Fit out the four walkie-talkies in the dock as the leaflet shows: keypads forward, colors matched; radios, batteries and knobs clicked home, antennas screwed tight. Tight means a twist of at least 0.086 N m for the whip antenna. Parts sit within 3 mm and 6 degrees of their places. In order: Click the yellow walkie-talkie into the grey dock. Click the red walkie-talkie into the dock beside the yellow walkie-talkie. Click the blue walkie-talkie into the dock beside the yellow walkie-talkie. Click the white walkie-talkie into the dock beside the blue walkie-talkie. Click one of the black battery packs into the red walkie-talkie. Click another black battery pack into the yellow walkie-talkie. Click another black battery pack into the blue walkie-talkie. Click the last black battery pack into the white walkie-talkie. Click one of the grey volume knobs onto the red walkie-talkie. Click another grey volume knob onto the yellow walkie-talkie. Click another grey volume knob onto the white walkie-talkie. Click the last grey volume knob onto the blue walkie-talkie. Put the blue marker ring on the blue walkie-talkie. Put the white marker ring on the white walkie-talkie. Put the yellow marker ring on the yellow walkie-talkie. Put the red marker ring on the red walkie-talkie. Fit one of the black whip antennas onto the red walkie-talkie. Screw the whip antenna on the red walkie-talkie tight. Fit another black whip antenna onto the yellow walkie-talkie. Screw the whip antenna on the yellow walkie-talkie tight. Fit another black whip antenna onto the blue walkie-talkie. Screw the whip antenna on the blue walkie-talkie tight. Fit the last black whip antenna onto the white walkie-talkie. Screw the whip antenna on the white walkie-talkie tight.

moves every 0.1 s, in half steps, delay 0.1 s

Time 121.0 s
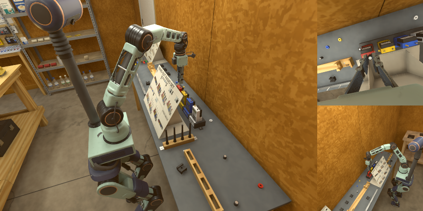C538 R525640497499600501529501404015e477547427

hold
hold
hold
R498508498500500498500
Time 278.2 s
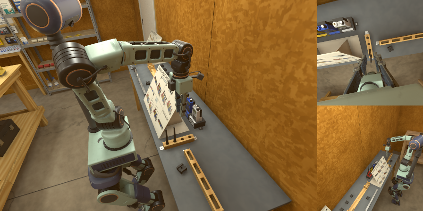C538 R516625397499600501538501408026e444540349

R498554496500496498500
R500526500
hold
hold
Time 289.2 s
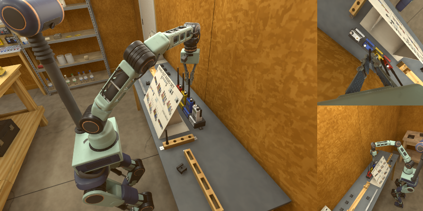C538 R535620462499600501404499526008e479555395

R502496504500500500518
hold
hold
hold
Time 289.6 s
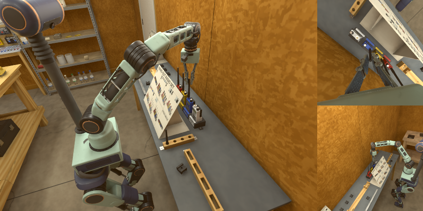C538 R535620463499600501404499526018e479555395

R500500500500492500500
R500500502500454500500
R500502502502414500500
R500508502502394500500
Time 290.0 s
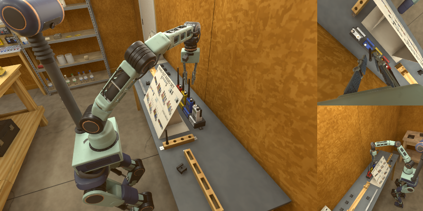C538 R535620463499600500401499512026e480556395

R498512502500390500500
R498514502500392500500
R498516502500390500500
R498516500502390500500
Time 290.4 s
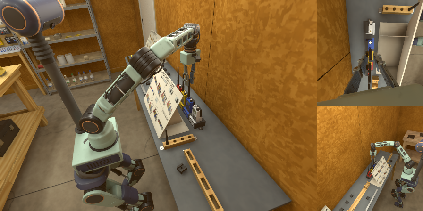C538 R535622463500600500429500429026e485562391

R496516500502390502500
R498516500500390502500
R498518500500390500500
R498518500500392500500
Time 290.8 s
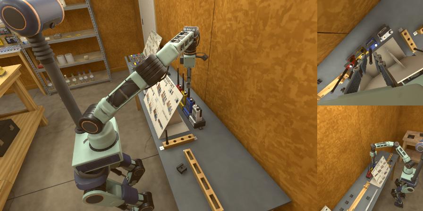C538 R534625463499600500494500400026e489566389

R498516498500392500500
R498516500500392500500
R498516498502390500500
R500516498500390500500
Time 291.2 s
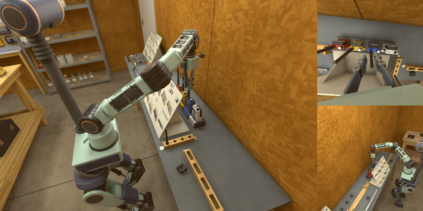C538 R534629463500600500568500427026e493572387

R500516498500392500500e520534492
R500516500500392500500e520536494
R502516498500392500500
R500516498500390500500e506512496
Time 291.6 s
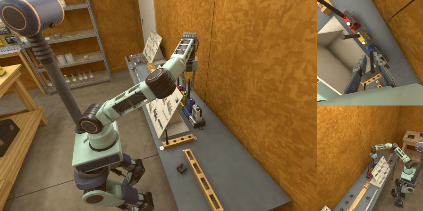C538 R534633462500600500600500500026e497579384

R500518500500390500500e504508496
R502516500500392500500e502504496
R502516500500388500500e502504496
R502516500500390500500e504512494
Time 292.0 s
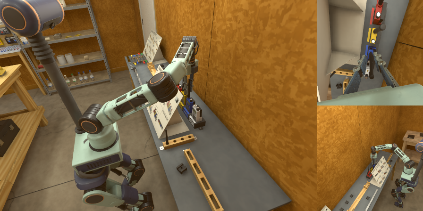C538 R534636462500600500568500573026e498581383

R502516500500390500500e502506496
R502512500500390500500e502506498
R502506502502392500500e500500498
R502504502502390500500e500500500
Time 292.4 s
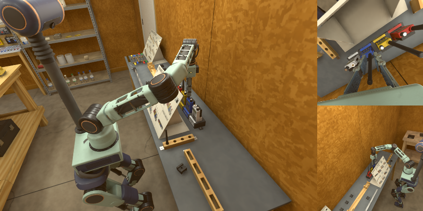C538 R535639462501600500493500600026e499583383

R502500500500398500474
R500500500500436500500
R500500502500478500500
R498500502
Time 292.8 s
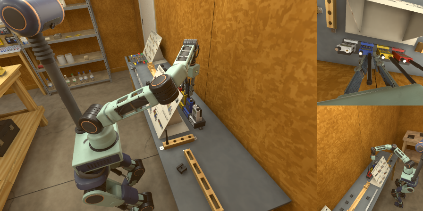C538 R535640462500600501431500573015e499584383

hold
hold
R498500502500508500500
R498500502500548500500
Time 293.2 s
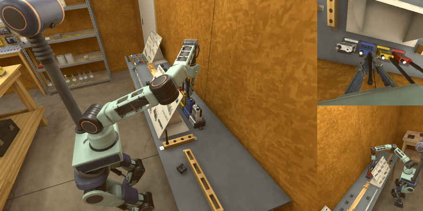C538 R535640462500600501430500572013e499584383

R498500500500592500500
R496500500500614500500
R496500500500618500500
R494500500500616500500
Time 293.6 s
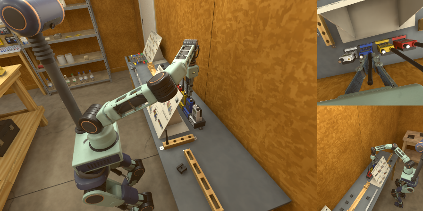C538 R535640462501600501479499598013e497580383

R494500500498616500500
R494500500498618502500
R492500500500618502500
R492500500500616502500
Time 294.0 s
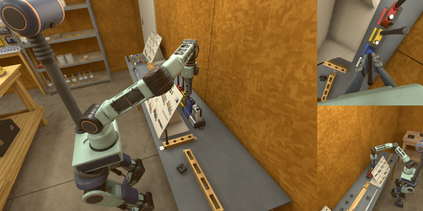C538 R535640462501600500561499579013e494574384

R492500500498616502500
R490500502498616502500
R490500502500616502500
R490500502500616502500
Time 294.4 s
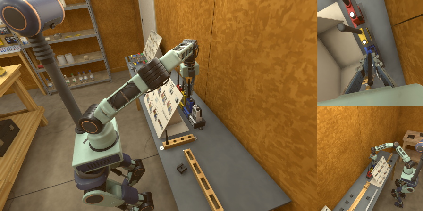C538 R535640462501600500600499505013e490567386

R492500504500616502500
R492502504500616502500
R492502504500616502500
R494502506500618502500e492490512
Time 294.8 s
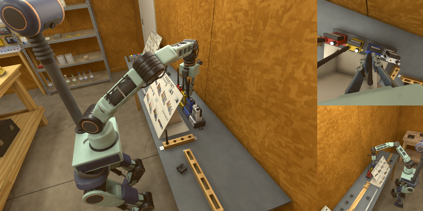C538 R535640462501600500569500428013e486562390

R494502506500616502500e502502504
R494502506500618502500e500500504
R496502506500618502500e502502502
R496502506500618502500e504504500
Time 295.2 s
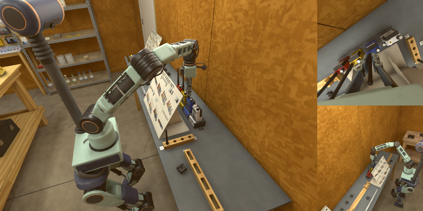C538 R535640463500600500489500401013e485561391

R498502504500618502500e502502500
R498502504500618502500e502502500
R498502504500616500500e498498502
R498502502500616500500e498500500
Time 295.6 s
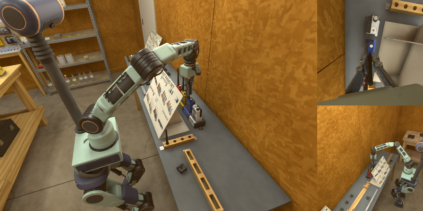C538 R535640463500600501417500445013e485561391

R500502502500608500500
R500502502500568502500
R498502502500524500500
R498502502500504500500
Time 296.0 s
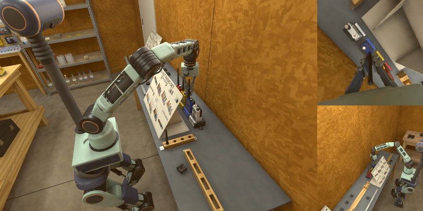C538 R535640463500600501401500513013e484560392

hold
R498502502500500500513
hold
hold
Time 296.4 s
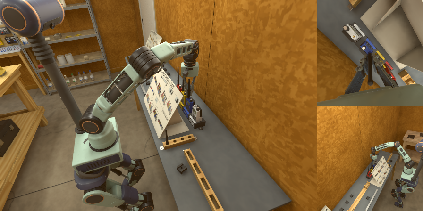C538 R535640463500600501401500515014e483559392

hold
R502498500500492502500
R500500500500450502500
R500500502500408500500
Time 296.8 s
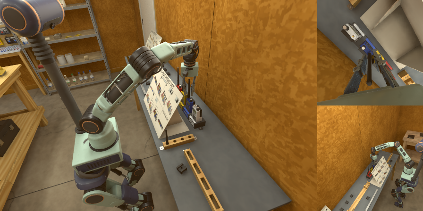C538 R535640463500600501401500513026e484560392

R498500500502388500500
R498500502502384500500
R498500500500384500500
R498500502500384500500
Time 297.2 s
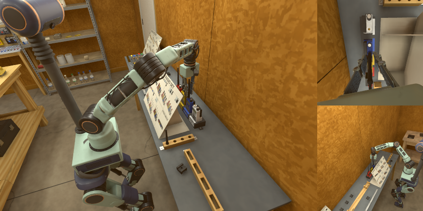C538 R535640463499600501420500440026e488565389

R498500500500384500500
R498500500502382500500
R498500500500384500500
R498502498500386500500
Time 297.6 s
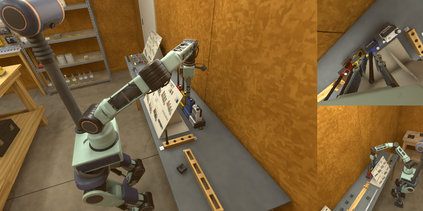C538 R534640463500600501496501400026e492570386

R498502500500382502500
R498500498500382500500
R500500498500382500500e518532492
R500500498500382500500
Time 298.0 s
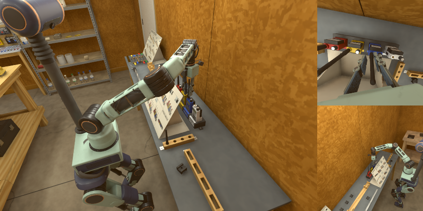C538 R534640463500600500573500432026e495576384

R502500498500384500500
R500500498500382500500
R502500498500384500500e506512498
R502502500500384500500
